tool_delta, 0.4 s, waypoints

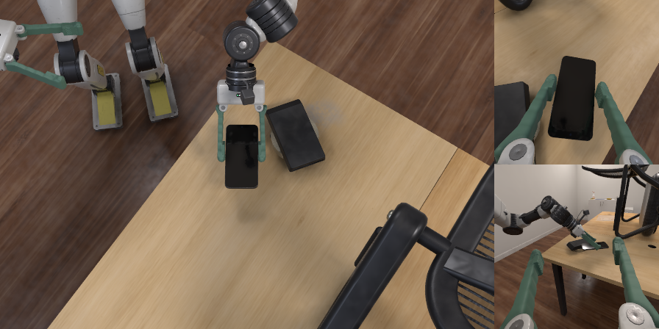R -386 1156 677, 99 7 -13, -12 -15 -98, 124. L -38 1327 525, -1 68 -73, -100 0 1, 72. Camera 1424, -2 94 35, 100 2 0

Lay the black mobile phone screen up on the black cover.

R500500500500500500500 L471410452525500477487
